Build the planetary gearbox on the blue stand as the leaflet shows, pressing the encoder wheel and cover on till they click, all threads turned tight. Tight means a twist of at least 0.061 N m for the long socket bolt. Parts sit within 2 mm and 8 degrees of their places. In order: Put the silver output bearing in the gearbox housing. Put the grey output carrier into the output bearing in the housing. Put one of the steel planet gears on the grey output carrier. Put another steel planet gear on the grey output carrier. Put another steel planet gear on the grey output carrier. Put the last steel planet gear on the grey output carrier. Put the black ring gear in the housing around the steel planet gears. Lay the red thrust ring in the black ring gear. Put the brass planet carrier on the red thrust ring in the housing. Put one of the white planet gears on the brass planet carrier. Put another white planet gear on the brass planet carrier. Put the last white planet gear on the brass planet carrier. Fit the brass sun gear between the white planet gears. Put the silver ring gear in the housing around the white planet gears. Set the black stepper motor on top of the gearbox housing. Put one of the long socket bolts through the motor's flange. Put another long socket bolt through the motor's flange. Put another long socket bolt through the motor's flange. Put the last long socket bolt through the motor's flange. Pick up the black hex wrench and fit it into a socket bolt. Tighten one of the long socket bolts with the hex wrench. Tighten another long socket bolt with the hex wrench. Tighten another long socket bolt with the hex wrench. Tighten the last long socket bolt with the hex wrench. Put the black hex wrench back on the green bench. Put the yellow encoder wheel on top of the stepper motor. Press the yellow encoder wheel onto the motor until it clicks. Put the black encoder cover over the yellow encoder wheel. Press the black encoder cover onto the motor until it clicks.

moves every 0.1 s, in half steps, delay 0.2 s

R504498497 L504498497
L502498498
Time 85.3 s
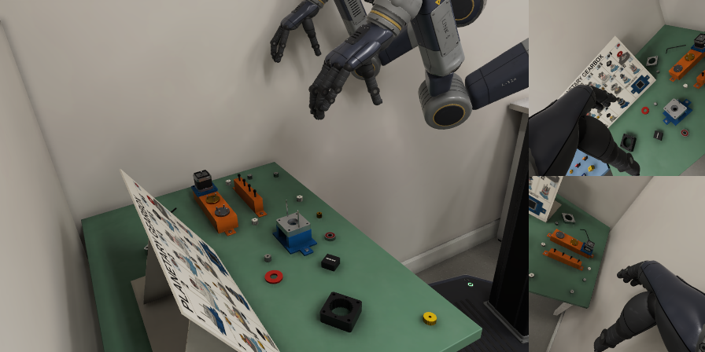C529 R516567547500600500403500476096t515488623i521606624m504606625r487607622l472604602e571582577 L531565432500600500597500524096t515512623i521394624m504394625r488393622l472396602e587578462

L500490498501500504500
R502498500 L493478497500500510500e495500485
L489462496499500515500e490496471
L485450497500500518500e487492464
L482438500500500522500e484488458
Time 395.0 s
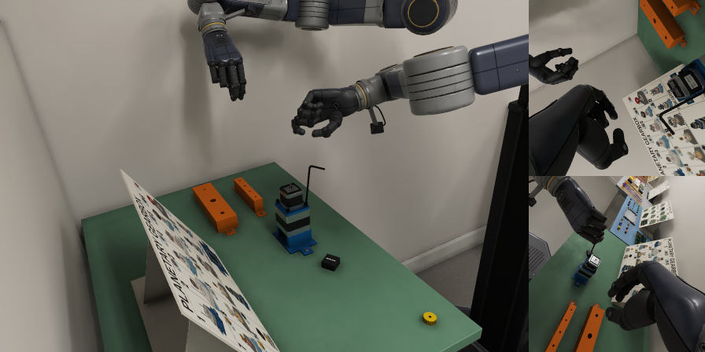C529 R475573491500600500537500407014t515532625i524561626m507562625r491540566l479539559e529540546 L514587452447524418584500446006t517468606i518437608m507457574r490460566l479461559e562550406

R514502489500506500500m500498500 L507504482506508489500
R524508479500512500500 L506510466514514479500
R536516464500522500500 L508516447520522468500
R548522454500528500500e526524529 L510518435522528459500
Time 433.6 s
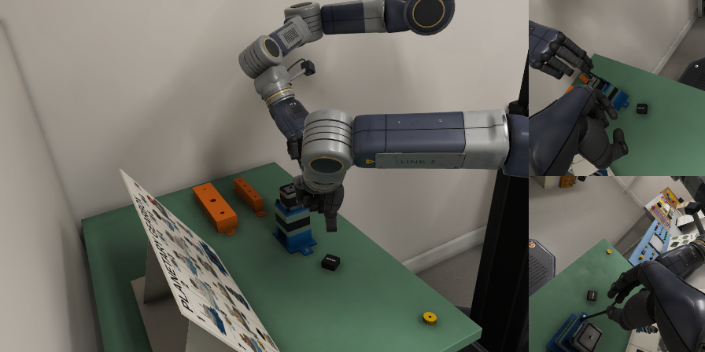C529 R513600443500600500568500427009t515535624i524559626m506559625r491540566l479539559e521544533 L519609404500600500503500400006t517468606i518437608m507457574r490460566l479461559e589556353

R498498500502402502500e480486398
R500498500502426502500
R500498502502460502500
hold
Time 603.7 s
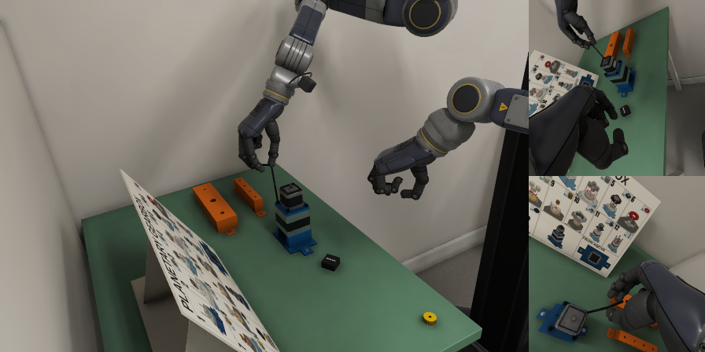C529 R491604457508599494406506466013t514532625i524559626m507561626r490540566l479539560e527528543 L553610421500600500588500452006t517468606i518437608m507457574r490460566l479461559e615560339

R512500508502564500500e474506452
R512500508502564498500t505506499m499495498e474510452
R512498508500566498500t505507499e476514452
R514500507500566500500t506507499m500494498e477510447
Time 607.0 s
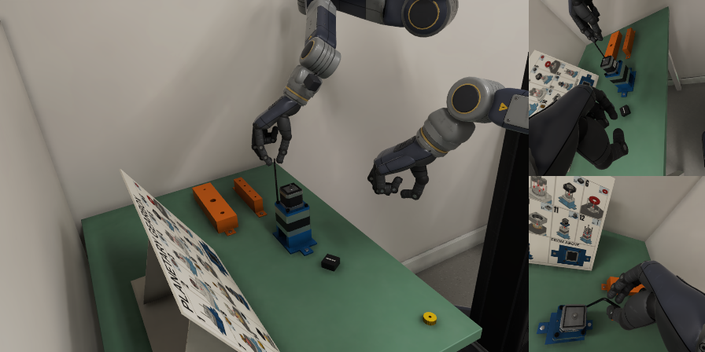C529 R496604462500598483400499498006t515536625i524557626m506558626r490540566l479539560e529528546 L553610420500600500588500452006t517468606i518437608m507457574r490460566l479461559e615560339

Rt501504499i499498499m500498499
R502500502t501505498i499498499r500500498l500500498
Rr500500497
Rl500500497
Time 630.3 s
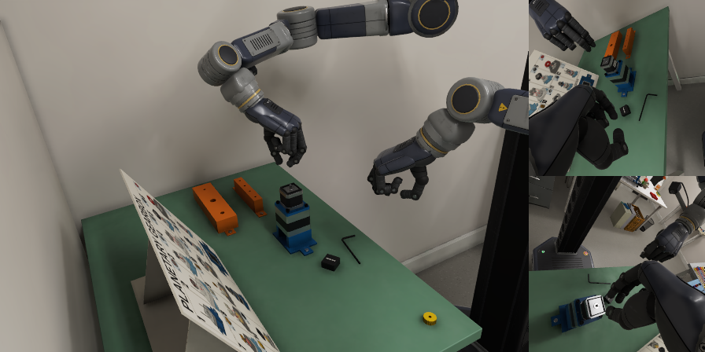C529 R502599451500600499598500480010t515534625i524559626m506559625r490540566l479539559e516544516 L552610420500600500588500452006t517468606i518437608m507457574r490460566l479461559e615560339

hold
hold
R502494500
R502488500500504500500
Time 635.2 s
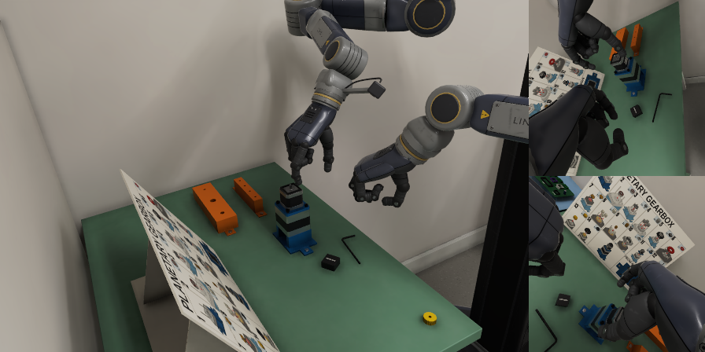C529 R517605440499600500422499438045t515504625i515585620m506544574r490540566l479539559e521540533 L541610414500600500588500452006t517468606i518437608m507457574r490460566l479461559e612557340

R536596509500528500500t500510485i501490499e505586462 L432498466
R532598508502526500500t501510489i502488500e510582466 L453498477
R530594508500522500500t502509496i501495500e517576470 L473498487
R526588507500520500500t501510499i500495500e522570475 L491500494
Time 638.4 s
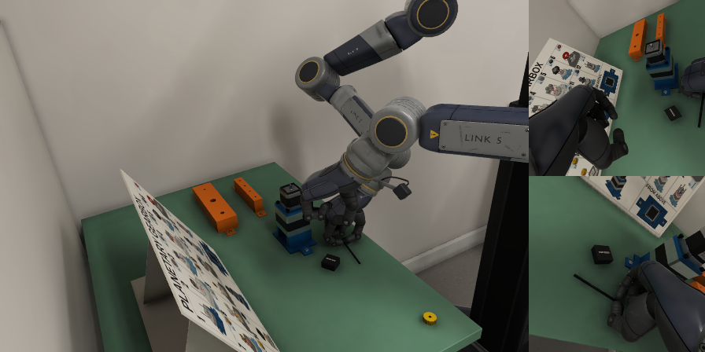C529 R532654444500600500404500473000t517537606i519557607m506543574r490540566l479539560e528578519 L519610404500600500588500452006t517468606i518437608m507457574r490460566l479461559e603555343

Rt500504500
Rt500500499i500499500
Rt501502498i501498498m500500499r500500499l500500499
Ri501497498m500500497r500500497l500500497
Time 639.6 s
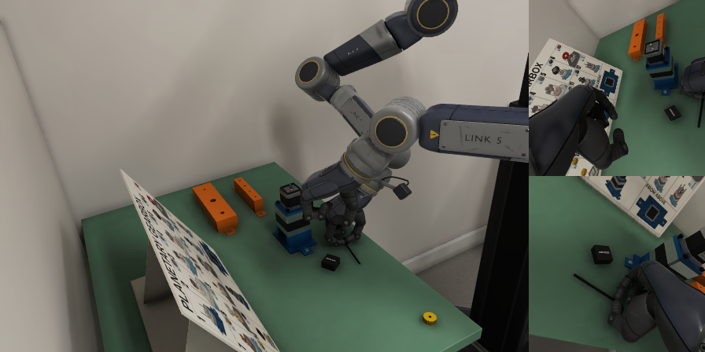C529 R532654444500600500404500473000t518538606i519553608m506543568r490540561l479539555e528577519 L519610404500600500588500452006t517468606i518437608m507457574r490460566l479461559e603555343

R496462499507496507500 L515498475500530500500
R489460496514490511500 L515498475500532500500
R483462495522486516500 L514498477500530500500e508506498
R479464496524484520500 L514500477500530500500e504502499
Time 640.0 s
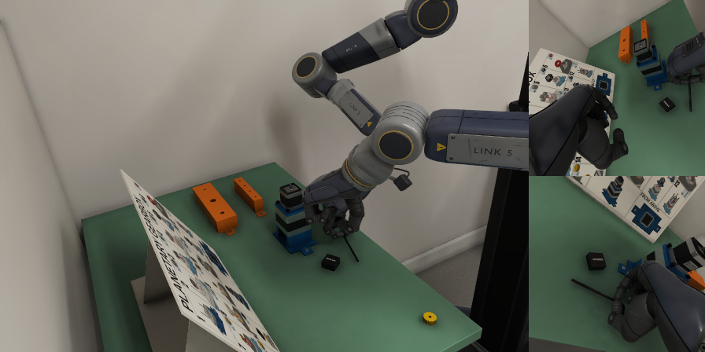C529 R531647444497600502404498472000t518539606i519553608m506544567r490541559l479540554e525574519 L521610400500600500577500437006t517468606i518437608m507457574r490460566l479461559e606557342

R479464496525484522500 L513500475500530500500
R481464496525484522500 L512498479500528500500
R480464494525484522500e484470452 L511498484500522500500
R479464496525484522500e485466456 L508498490500512500500
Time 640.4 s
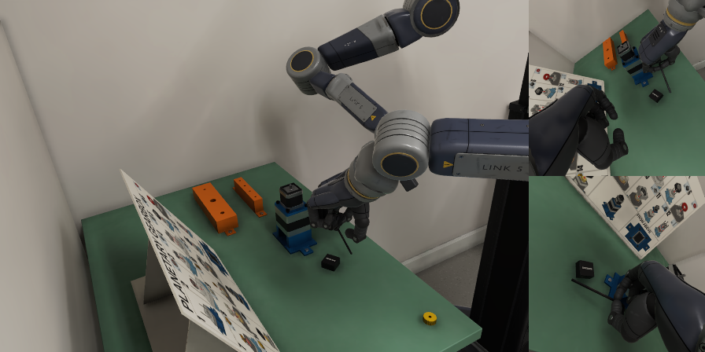C529 R526639444483597518409491460000t518539606i519553608m506544567r490541559l479540554e521569510 L524610394500600500561500421006t517468606i518437608m507457574r490460566l479461559e608558341

R479466496524484520500e488466460 L504498497
R479466496524484520500
R477466496525484522500
R477466498525484522500
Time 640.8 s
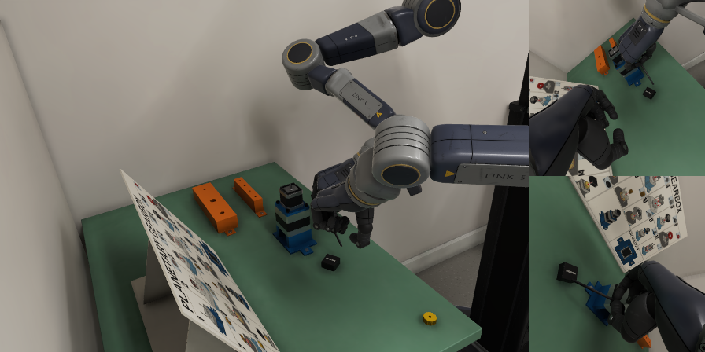C529 R520631443465588532416486447000t518539606i519553608m506544567r490541559l479540554e518562501 L525610392500600501552501415006t517468606i518437608m507457574r490460566l479461559e608559341

R479466498525486522500
R479466498524484520500
R479466498524484520500e498464470
R480468500525484522500e498462470
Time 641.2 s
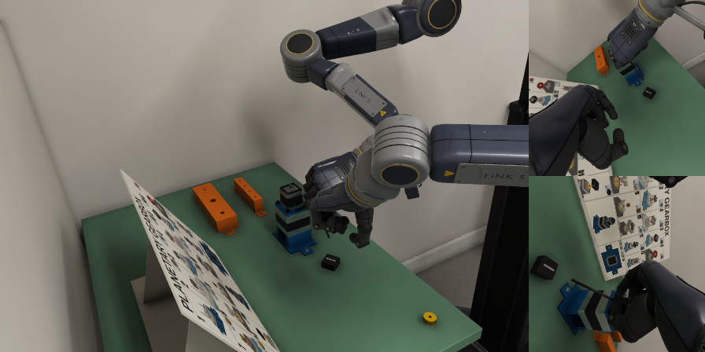C529 R514623442448574542426484435000t518539606i519553608m506544567r490541559l479540554e517556493 L525610392500600500552500415006t517468606i518437608m507457574r490460566l479461559e608559341

R480468500525484522500e499464474
R478468500524484520500e502466477
R477466498524484520500
R477466498522484520500
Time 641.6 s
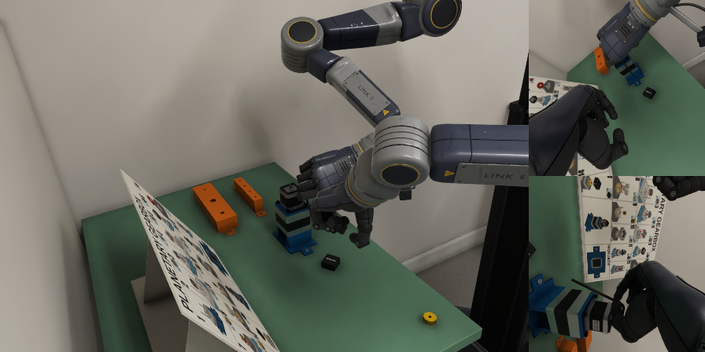C529 R509615442432556547437487424000t518539606i519553608m506544567r490541559l479540554e516548487 L525610392500600500552500415006t517468606i518437608m507457574r490460566l479461559e608559341

R478468500522484520500
R480468502525484522500
R480470500524486520500
R484482501517488515500
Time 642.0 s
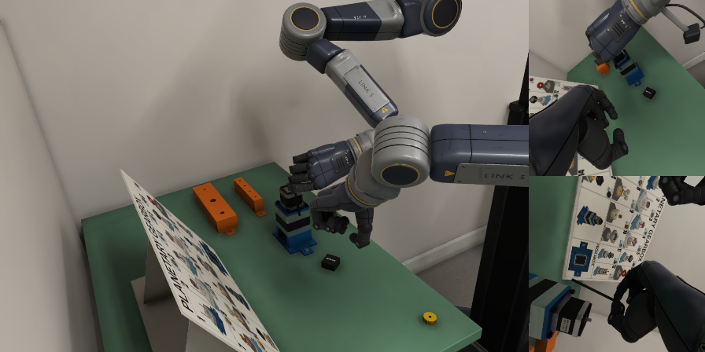C529 R503608442419536546448493415000t518539606i519553608m506544567r490541559l479540554e517540484 L525610392500600500552500415006t517468606i518437608m507457574r490460566l479461559e608559341

R488496502512492510500
R494502501507496507500
hold
hold
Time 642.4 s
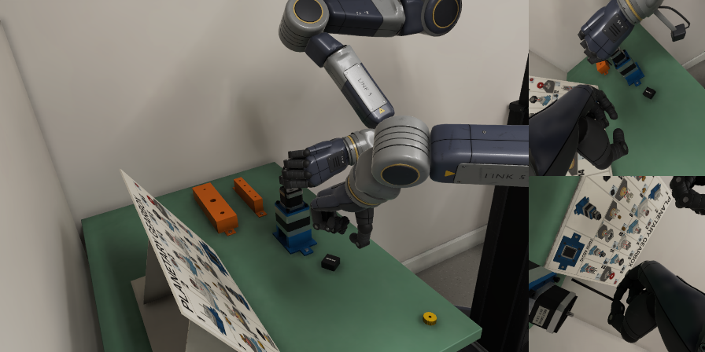C529 R499603441412520543456500410000t518539606i519553608m506544567r490541559l479540554e517536482 L525610392500600500552500415006t517468606i518437608m507457574r490460566l479461559e608559341

R502498502
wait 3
R501498504
hold
hold
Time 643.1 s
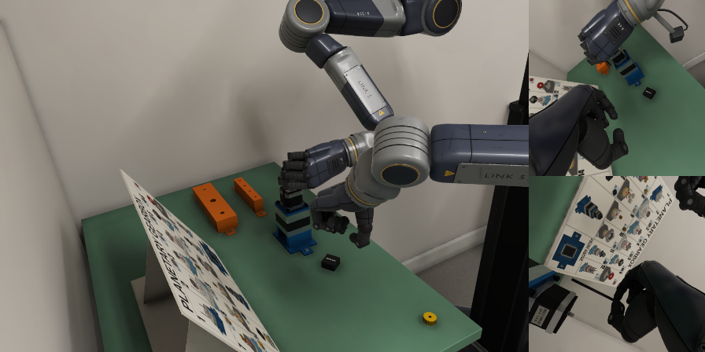C529 R499603441411518543457500410000t518539606i519553608m506544567r490541559l479540554e518536481 L525610392500600500552500415006t517468606i518437608m507457574r490460566l479461559e608559341

hold
R505506507500498498500e495510515
R508512511500496498500e492520522
R507514513498494498500i500496498m500500499r499501499l500501499e495522525
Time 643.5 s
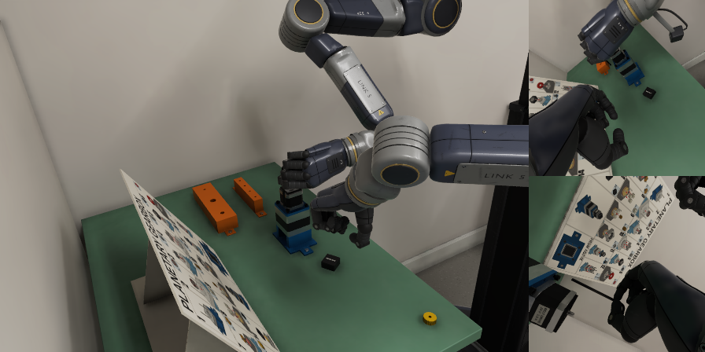C529 R499603442411519542457500410000t518539606i519553608m506544567r490541559l479540554e517536481 L525610392500600500552500415006t517468606i518437608m507457574r490460566l479461559e608559341

R506512511498494498500e496518521
R505508507
L502500502
hold
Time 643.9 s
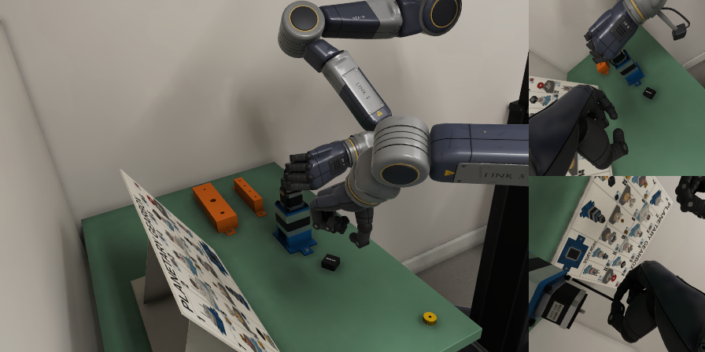C529 R500606444410521539460500408000t518539606i519553608m506544566r490542559l478541553e516540486 L525610392500600500552500415006t517468606i518437608m507457574r490460566l479461559e608559341

hold
R503500504e498506509
R505500505e498514513
hold
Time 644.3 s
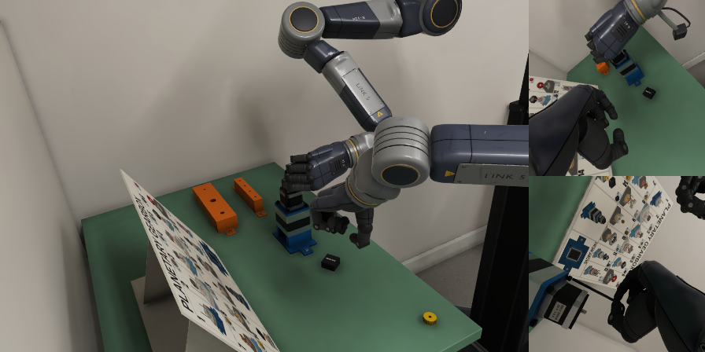C529 R500607443410520539460500408000t518539606i519553608m506544566r490542559l478541553e516541486 L525610392500600500552500415006t517468606i518437608m507457574r490460566l479461559e608559341

hold
hold
hold
R502500500e498506509
R504500501e498510511
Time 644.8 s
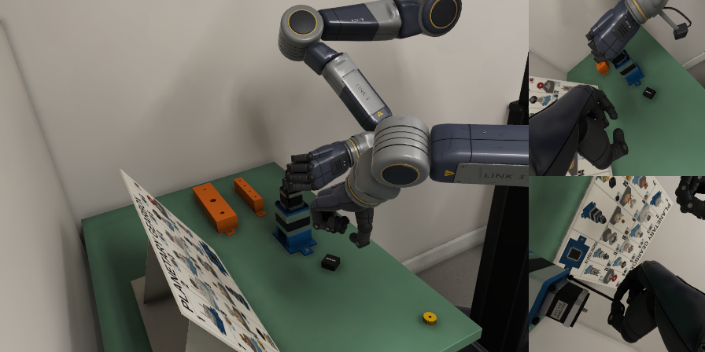C529 R500607444410520539460500408000t518539606i519553608m506544566r490542559l478541553e516543488 L525610392500600500552500415006t517468606i518437608m507457574r490460566l479461559e608559341

Re499506506
R502498502500500500500
hold
hold
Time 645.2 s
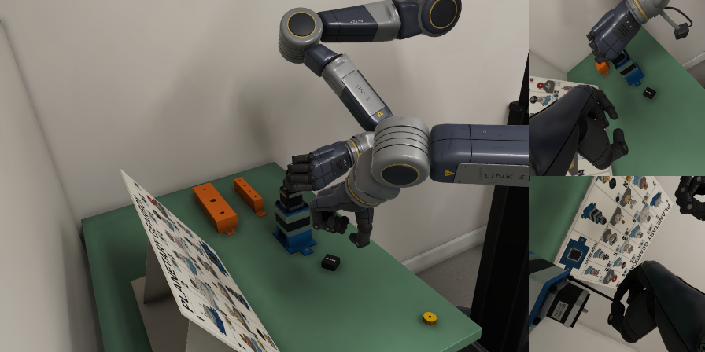C529 R501607444410521539460500408000t518539606i519553608m506544566r490542559l478541553e516544489 L525610392500600500552500415006t517468606i518437608m507457574r490460566l479461559e608559341

R500500500e498504509
Re497512517
hold
R502500502e499514515
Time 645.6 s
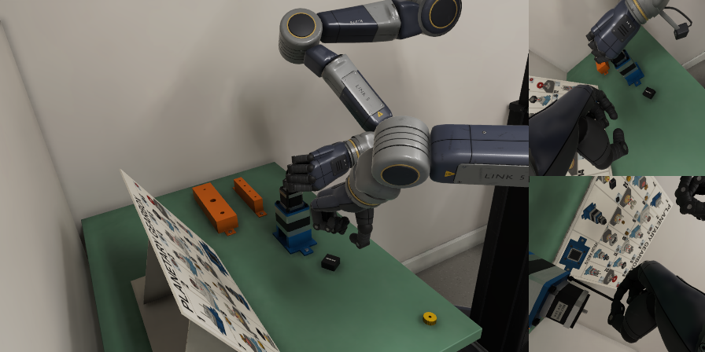C529 R500607444410521539460500408000t518539606i519553608m506544566r490542559l478541553e516544490 L525610392500600500552500415006t517468606i518437608m507457574r490460566l479461559e608559341

R502502502e500520518
Re501516514
R500502502
hold
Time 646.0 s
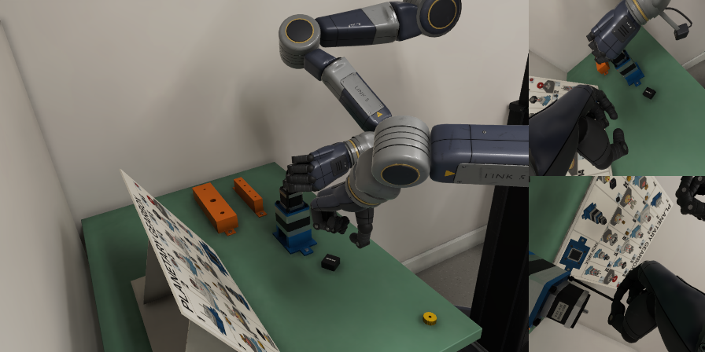C529 R501607444410521539460500408000t517539606i519553608m506544566r490542559l478541553e516548493 L525610392500600500552500415006t517468606i518437608m507457574r490460566l479461559e608559341

hold
hold
Re501506504
R502498502e500512512
Re501514514
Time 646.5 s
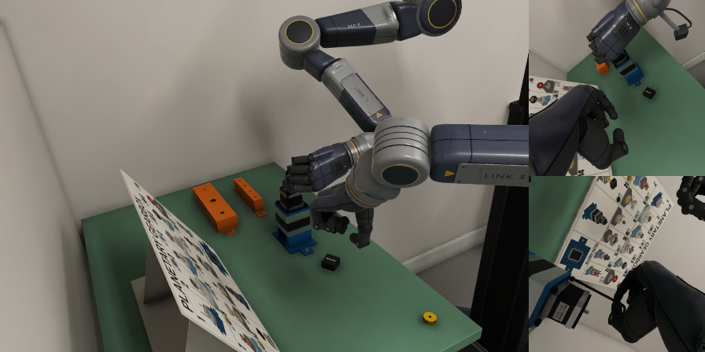C529 R500607444410521539460500408000t517539606i519553608m506544566r490542559l478541553e516549494 L525610392500600500552500415006t517468606i518437608m507457574r490460566l479461559e608559341

Re501514514
R500498502
hold
hold
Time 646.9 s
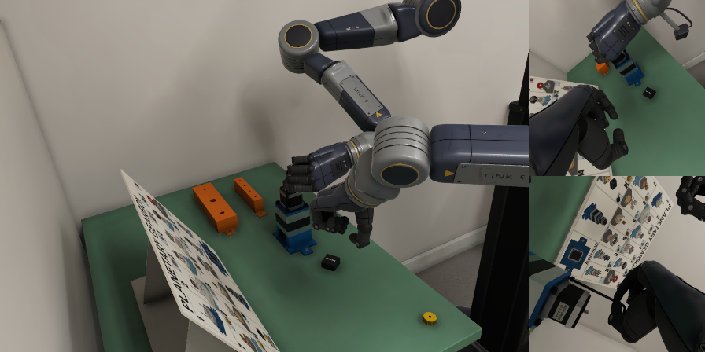C529 R501607444410521539460500408000t517539606i519553608m506544566r490542559l478541553e516551497 L525610392500600500552500415006t517468606i518437608m507457574r490460566l479461559e608559341

hold
Re501506506
Re502512512
Re503516514
R504498499
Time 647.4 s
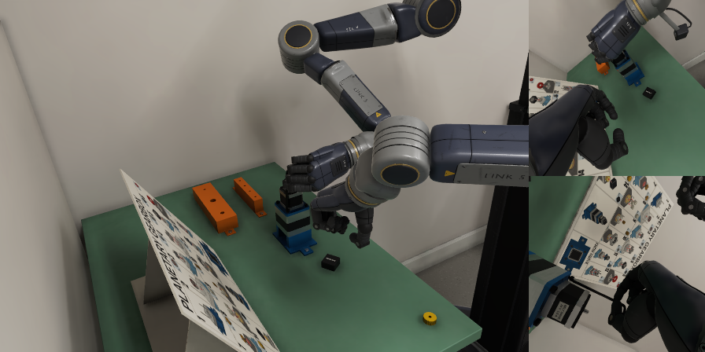C529 R500607444410521539460500408000t517539606i519553608m506544566r490542559l478541553e516552498 L525610392500600500552500415006t517468606i518437608m507457574r490460566l479461559e608559341

hold
hold
hold
hold
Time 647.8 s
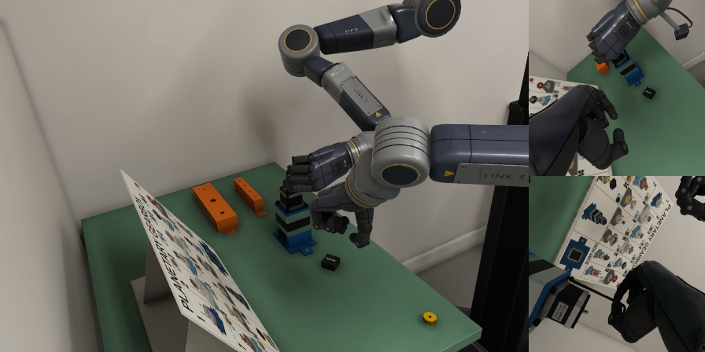C529 R501607443410521539460500408000t517539606i519553608m506544566r490542559l478541553e516554499 L525610392500600500552500415006t517468606i518437608m507457574r490460566l479461559e608559341

hold
hold
hold
R502500500
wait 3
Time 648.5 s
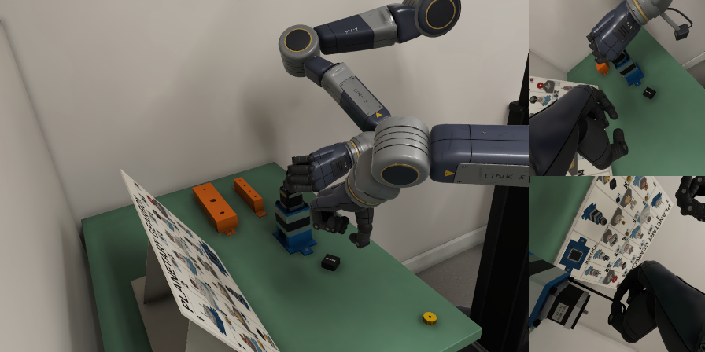C529 R501607443410521539460500408000t517539606i519553608m506544566r490542559l478541553e516554499 L525610392500600500552500415006t517468606i518437608m507457574r490460566l479461559e608559341

hold
hold
hold
R500500500
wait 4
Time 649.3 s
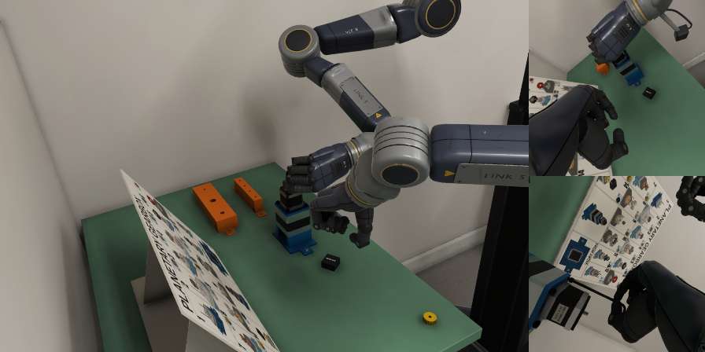C529 R500607443410521539460500408000t517539606i519553608m506544566r490542559l478541553e516554499 L525610392500600500552500415006t517468606i518437608m507457574r490460566l479461559e608559341

hold
R500500502
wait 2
R502500502
hold
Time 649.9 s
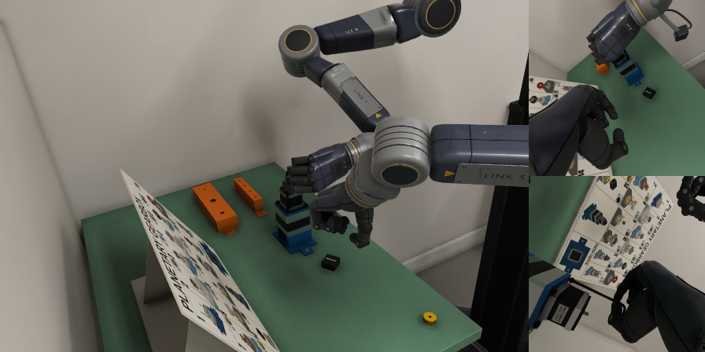C529 R500608443410521539460500408000t517539606i519553608m506544566r490542559l478541553e516554499 L525610392500600500552500415006t517468606i518437608m507457574r490460566l479461559e608559341

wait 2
R502502500e501508506
Re502514512
R500502502
hold
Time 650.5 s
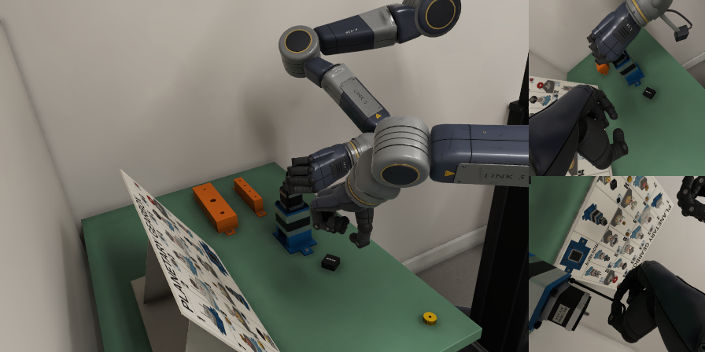C529 R501608443410521539460500408000t517539606i519553608m506544566r490542559l478541553e516555499 L525610392500600500552500415006t517468606i518437608m507457574r490460566l479461559e608559341

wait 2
Rt500501500i500498499
R502500502t501500500i500499500
Rt500498500i500502500
Rt500497500i500503500
